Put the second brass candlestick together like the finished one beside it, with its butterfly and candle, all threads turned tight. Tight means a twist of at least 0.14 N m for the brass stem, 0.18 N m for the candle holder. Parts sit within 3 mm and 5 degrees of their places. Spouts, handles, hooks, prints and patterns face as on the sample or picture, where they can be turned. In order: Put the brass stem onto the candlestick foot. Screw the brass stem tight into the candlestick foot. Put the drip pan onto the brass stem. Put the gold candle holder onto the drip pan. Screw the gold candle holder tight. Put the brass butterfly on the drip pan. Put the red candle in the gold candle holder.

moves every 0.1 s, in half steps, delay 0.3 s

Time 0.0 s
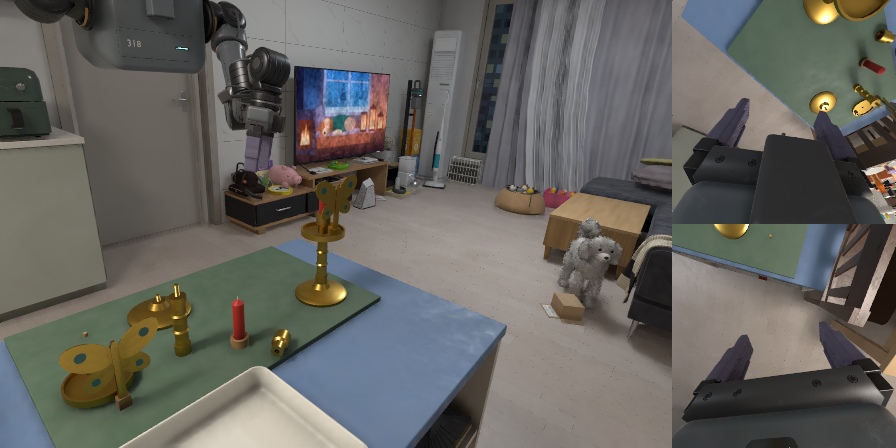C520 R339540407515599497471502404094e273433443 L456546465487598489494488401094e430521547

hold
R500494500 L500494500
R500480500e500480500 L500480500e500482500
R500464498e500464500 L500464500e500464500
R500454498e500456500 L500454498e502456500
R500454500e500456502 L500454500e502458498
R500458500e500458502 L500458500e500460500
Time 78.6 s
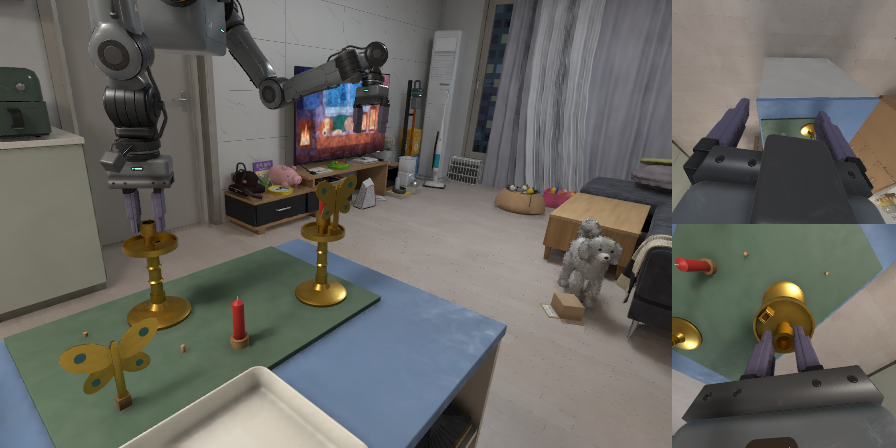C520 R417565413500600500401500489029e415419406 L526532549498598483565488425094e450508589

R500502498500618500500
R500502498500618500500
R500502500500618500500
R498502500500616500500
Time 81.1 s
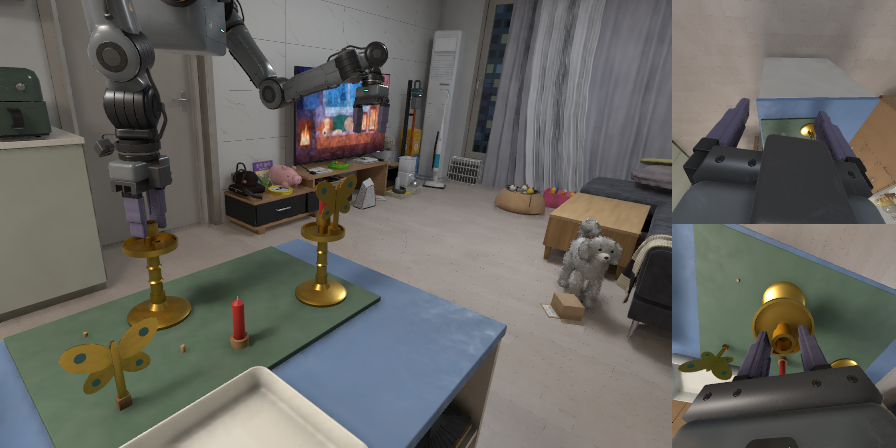C520 R417565413500600500500500600040e410420405 L526532549498598483565488425094e450508589

R500500500500384500500e520498503
R500500500500384500500
R500500500500382500500
R502500500500382498500
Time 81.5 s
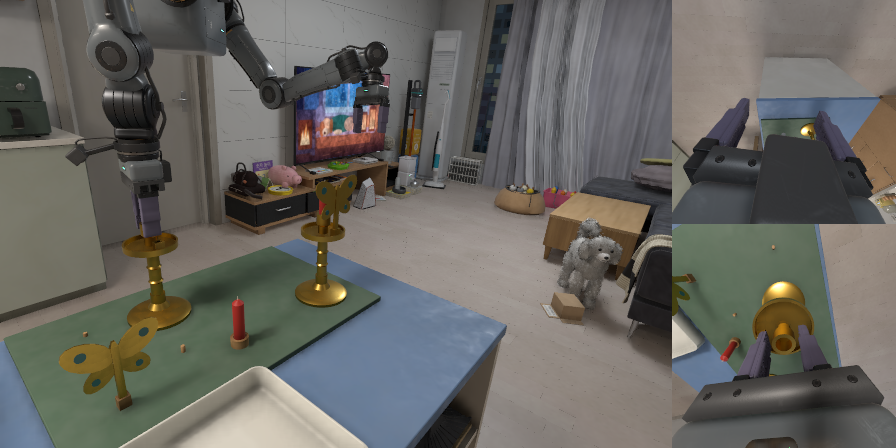C520 R417565413500600500429500571040e412420405 L526532549498598483565488425094e450508589

R500500500500384500500
R498500500498384500500
R500500500500382500500
R500500500500382500500
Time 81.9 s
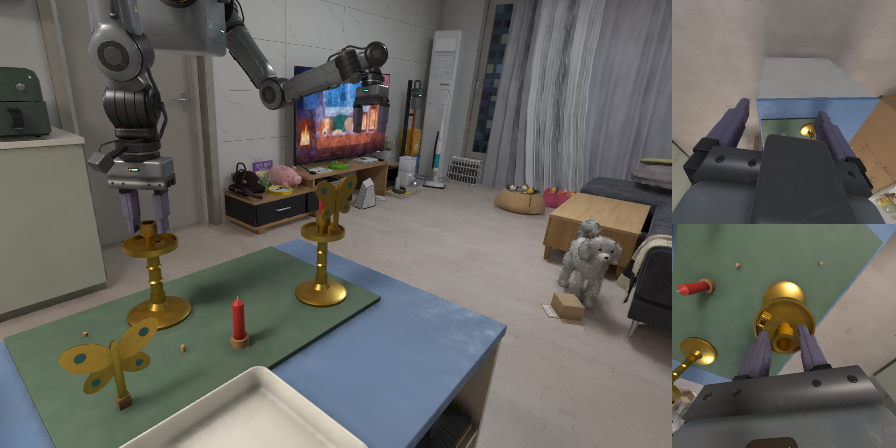C520 R417565413500600500402500478040e416420406 L526532549498598483565488425094e450508589

R500500500500384500500
R500500500500384500500
R500500500500384500500
R500500500500384500500
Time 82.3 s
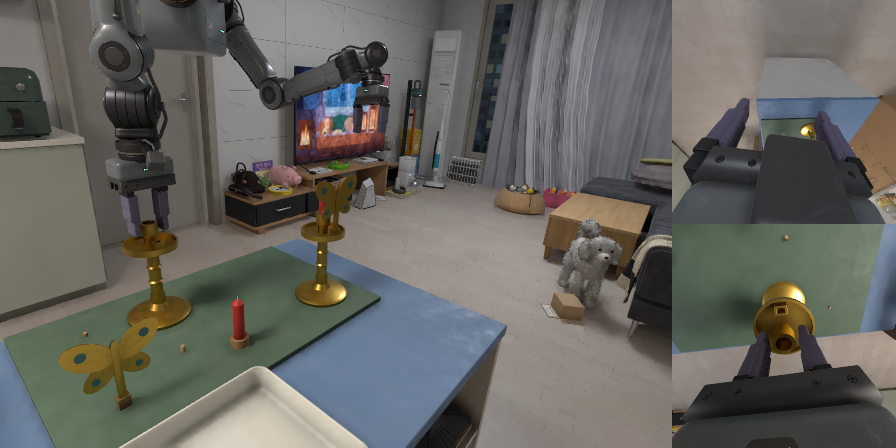C520 R417565413500600500457500410040e419420407 L526532549498598483565488425094e450508589

R500500500500382500500
R500498500500382500500e525500506
R500498500500392500500
R500500500500434500500
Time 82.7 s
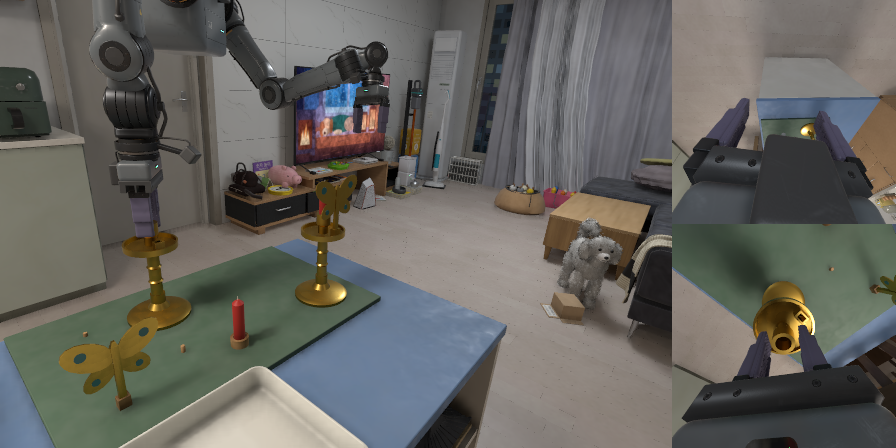C520 R417565413500600500532500405040e422420407 L526532549498598483565488425094e450508589

R500502500500478500500
hold
hold
R500500500500502500480
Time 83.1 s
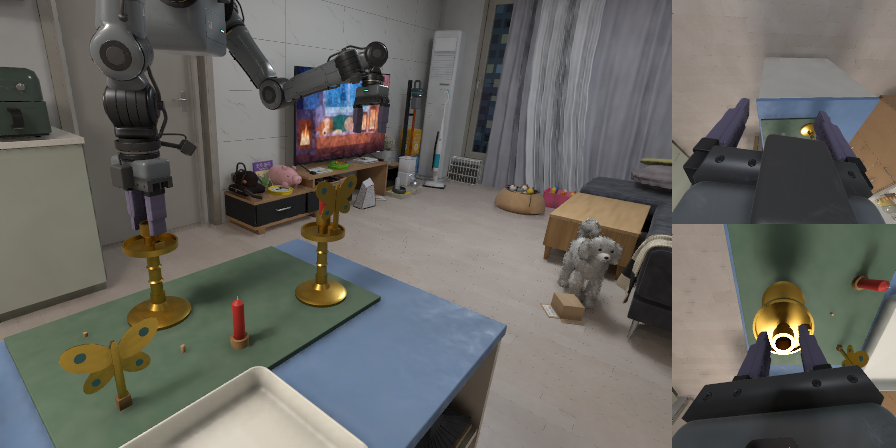C520 R417565413500600500588500452040e426420408 L526532549498598483565488425094e450508589

R500500500502506500500
R500500502502512500500
R500498500500522500500
R500500500498544500500
R500500500500566500500
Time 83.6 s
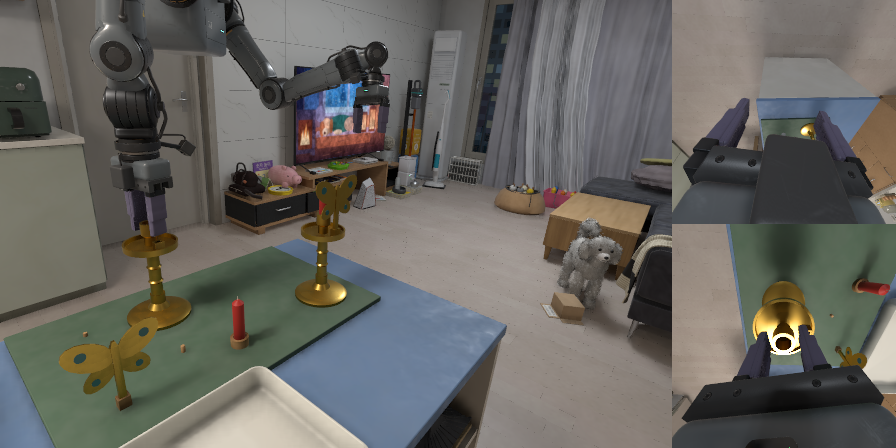C520 R417565413500600500587500451040e426420408 L526532549498598483565488425094e450508589

R500500500500590500500
R500500500500608500500
R500500500500616500500
R500500500500616500500
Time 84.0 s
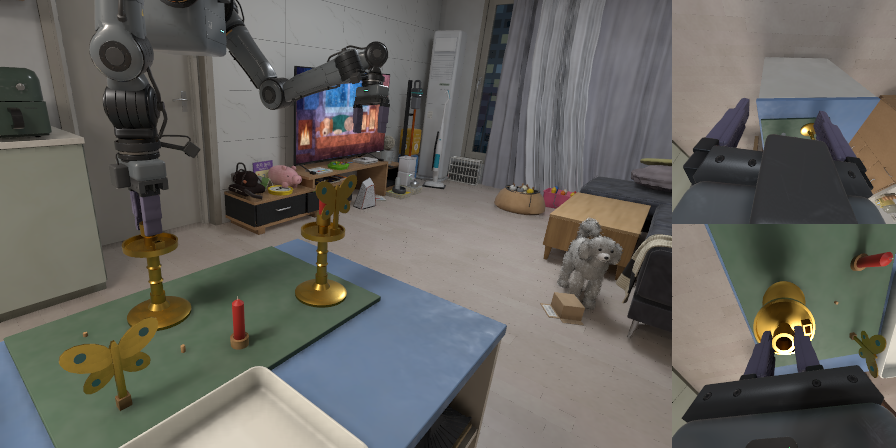C520 R417565413500600500567500426029e424420408 L526532549498598483565488425094e450508589

R500500500500616500500
R500500500500616500500
R500500500500618500500
R500500500500618500500
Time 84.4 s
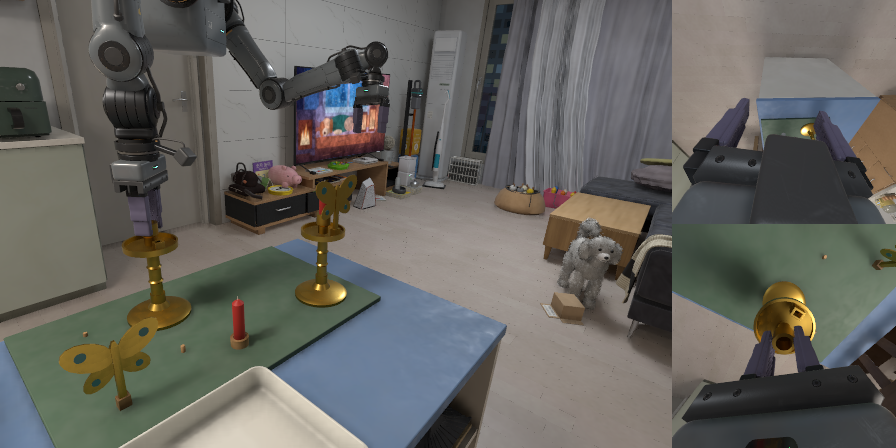C520 R417565413500600500488500401029e420420407 L526532549498598483565488425094e450508589

R500500500500616500500
R500500500500616500500
R500500500500618500500
R500500500500618500500
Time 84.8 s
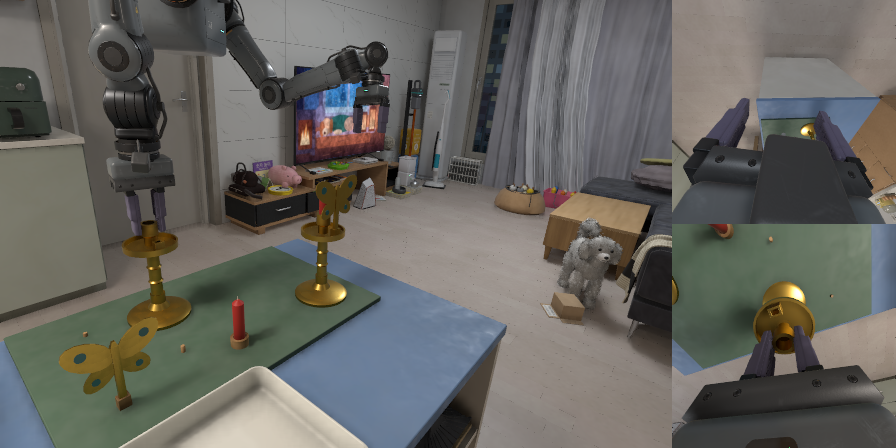C520 R417565413500600500410500457029e416420406 L526532549498598483565488425094e450508589

R500500500500618500500
R500500500500616500500
R500502500500616500500
R500502500500618500500
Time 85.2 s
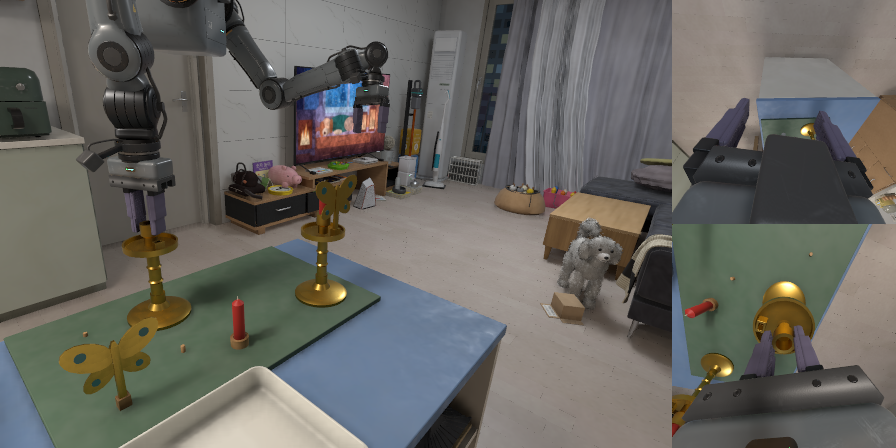C520 R417565413500600500410500544029e412420406 L526532549498598483565488425094e450508589

R500502500500618500500
R500502500500616500500
R500502500500616500500
R500502500500618500500
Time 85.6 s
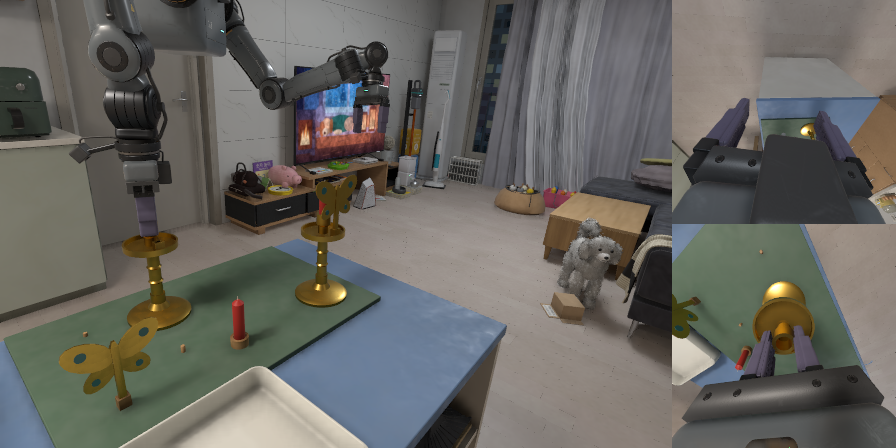C520 R417565413500600500479500598029e410420405 L526532549498598483565488425094e450508589

R500502500500618500500
R500502500500610500500
R500502500500568500500
hold
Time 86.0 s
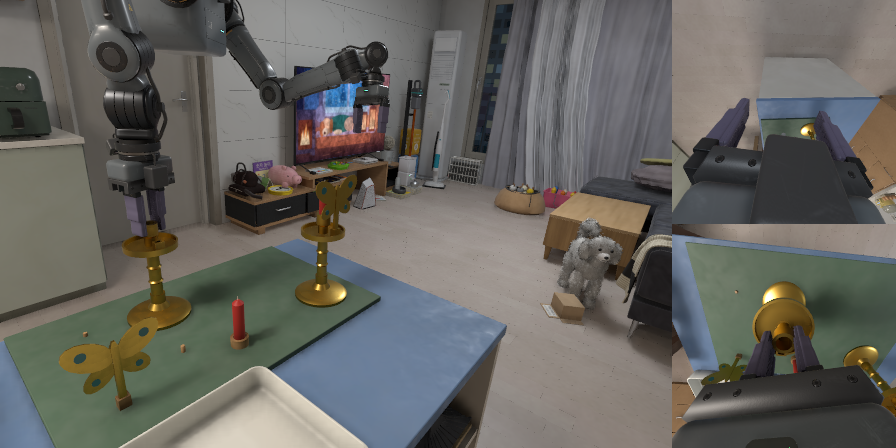C520 R417565413500600500563500578029e407421405 L526532549498598483565488425094e450508589

hold
R500502500500500500500
hold
R500502500500498500511
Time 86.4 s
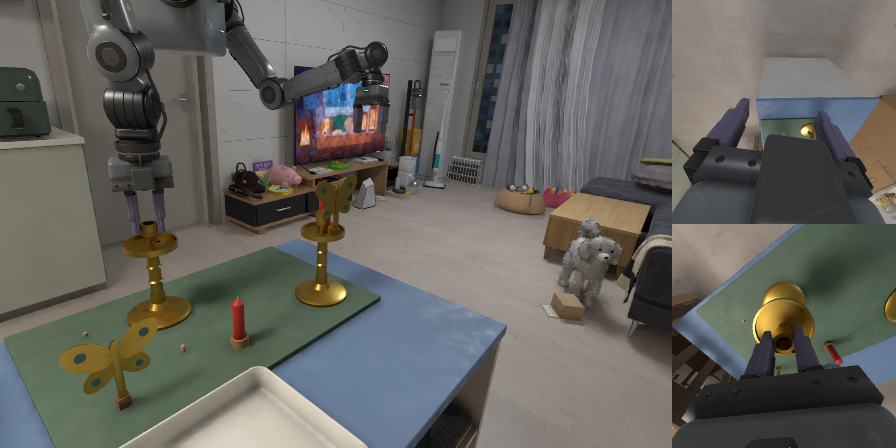C520 R417565413500600500589500546029e406421405 L526532549498598483565488425094e450508589

hold
R500502500500494500500
R500502500500486500500
R500500498500476500500
R500500498500456500500
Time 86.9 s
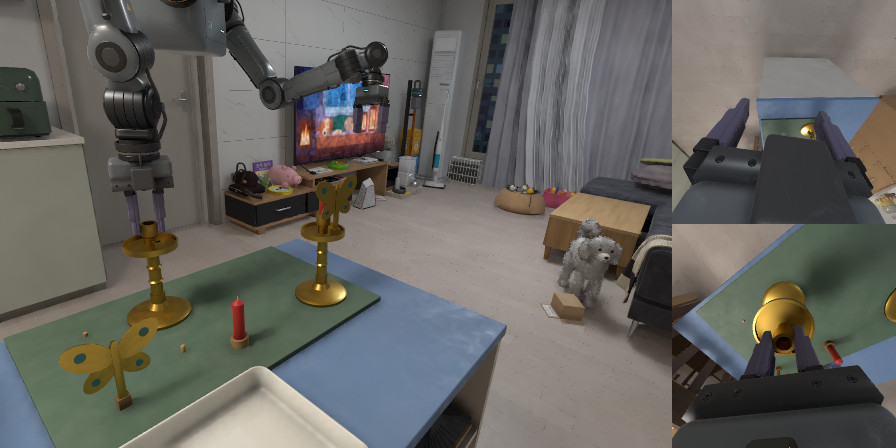C520 R417565413500600500589500546038e406421405 L526532549498598483565488425094e450508589

R500500500500434500500
R500500500500410500500
R500498500500392498500
R500498500500384500500
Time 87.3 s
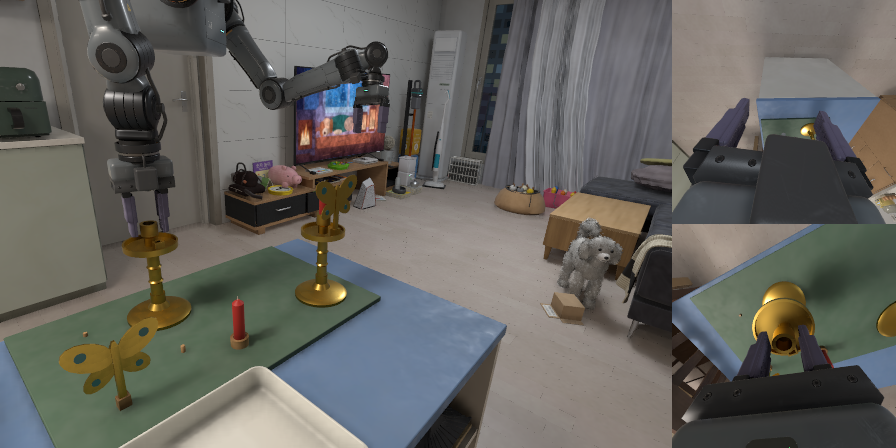C520 R417566413500600500578500563040e407421405 L526532549498598483565488425094e450508589

R500500500500384500500
R500502500500384500500
R500500500500384500500
R500500500500384500500
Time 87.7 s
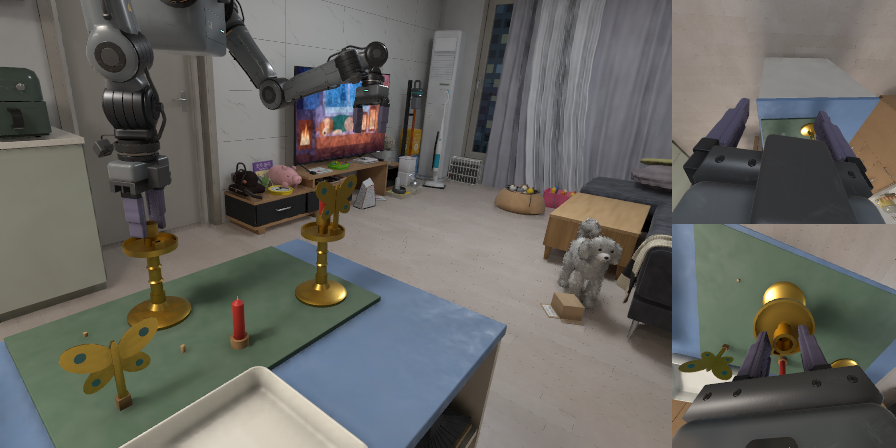C520 R417565413500600500511500599040e409420405 L526532549498598483565488425094e450508589

R500500500500382500500e520498501
R500500500500382500500
R500500500500384500500
R500500500500384498500
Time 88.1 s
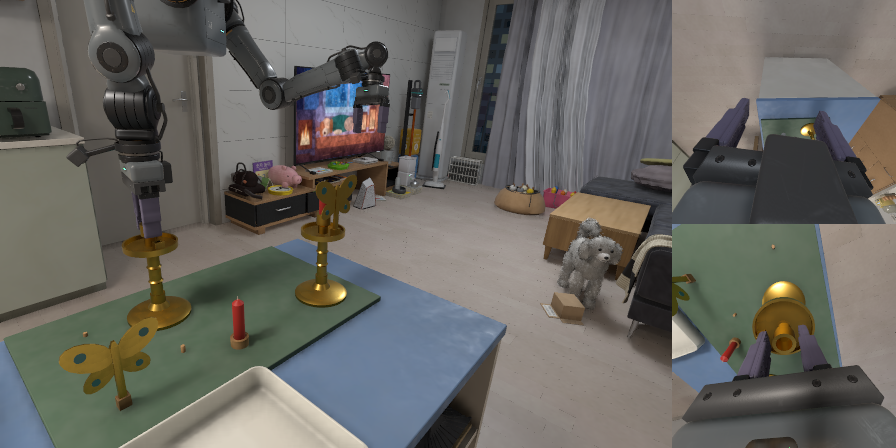C520 R417565413500600500422500563040e413420405 L526532549498598483565488425094e450508589

R500500500500384498500
R498500500500384500500
R500500500500382500500
R500500500500382500500
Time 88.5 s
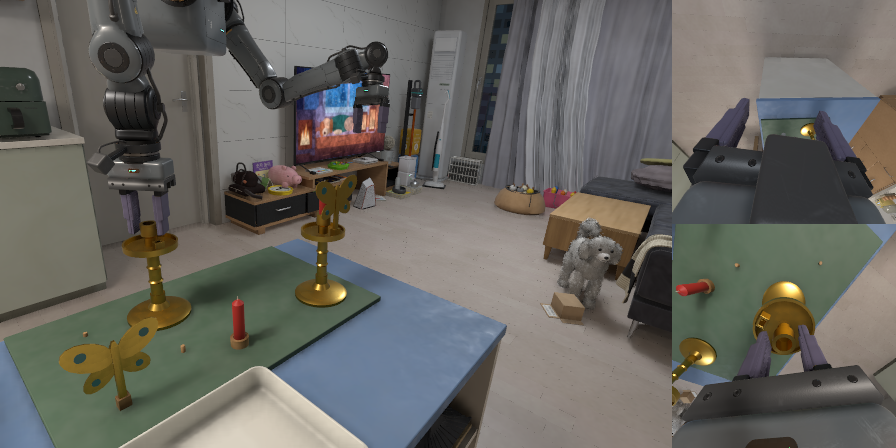C520 R417565413500600500402500478040e416420406 L526532549498598483565488425094e450508589

R500500500500384500500
R500500500500384500500
R500500500500384500500
R498500500500382500500
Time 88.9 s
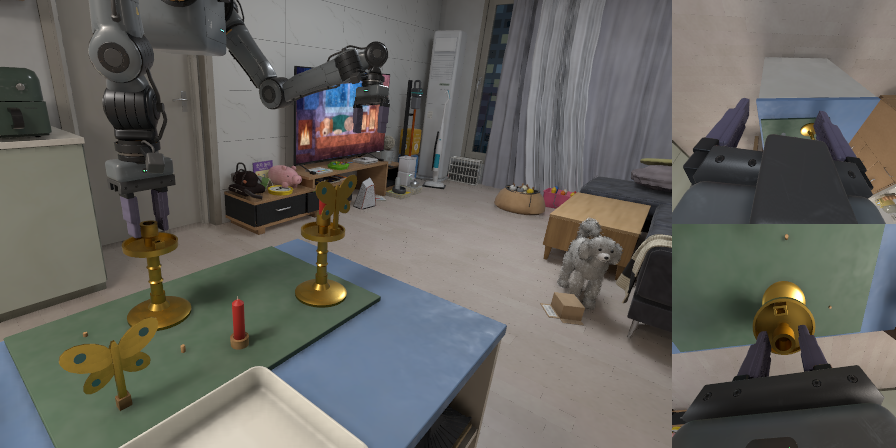C520 R417565413500600500447500415040e418420406 L526532549498598483565488425094e450508589

R500500500500382498500e523500506
R500500500500384500500
R500500502500392500500
R500500500500432500500
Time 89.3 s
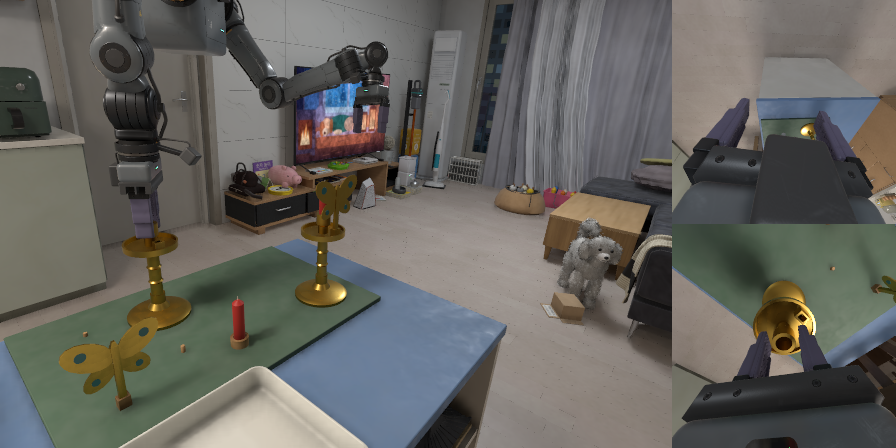C520 R417565413500600500543500410040e423420407 L526532549498598483565488425094e450508589

hold
hold
R500500500500500500500
hold
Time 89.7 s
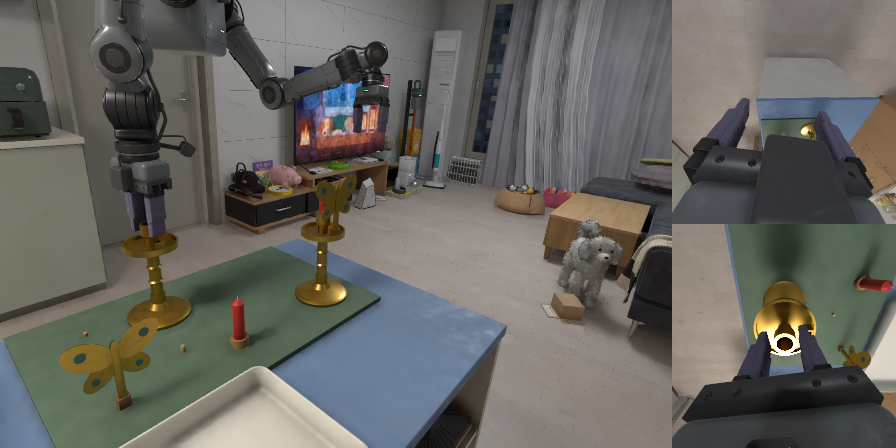C520 R417566413500600500588500452040e426421408 L526532549498598483565488425094e450508589

R500500500500500500480
R500500500500502500500
R500500500500506500500
R500500500500514500500
R500500500500522500500
R498500500500542500500
R498500500500566500500
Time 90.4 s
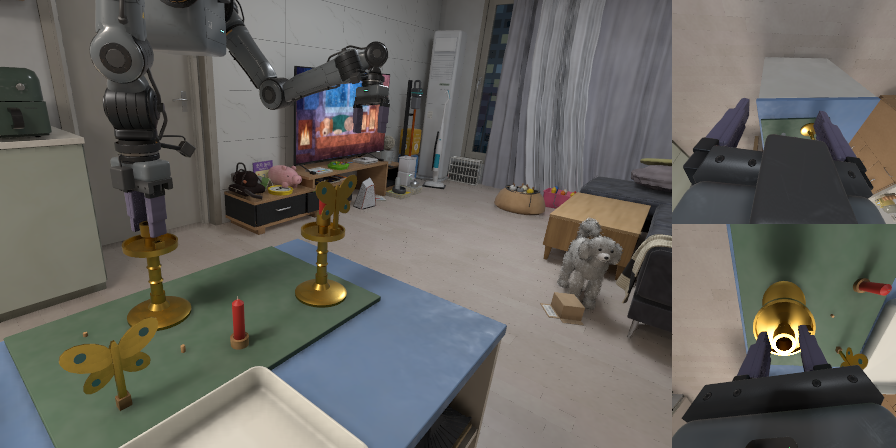C520 R417566413500600500587500450029e425420408 L526532549498598483565488425094e450508589

R500500500500590500500
R500500500500608500500
R500500500500616500500
R500500500500618500500
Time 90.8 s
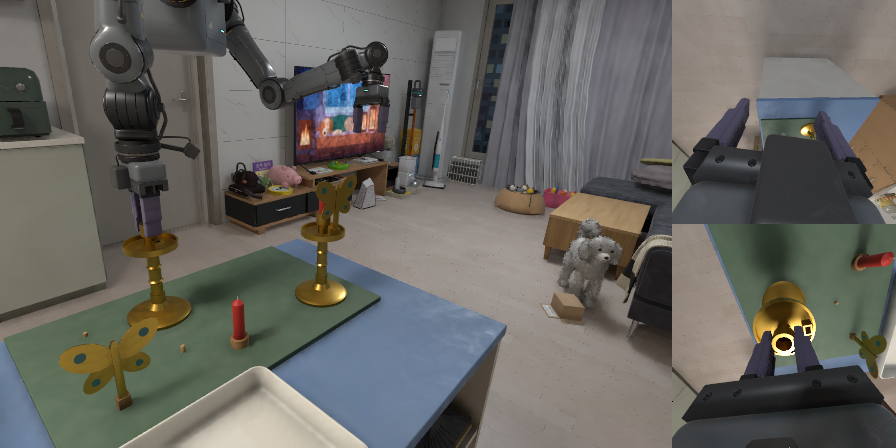C520 R417566413500600500567500426029e424420407 L526532549498598483565488425094e450508589

R500500500500616500500
R498500500500616500500
R500500500500618500500
R500500500500618500500
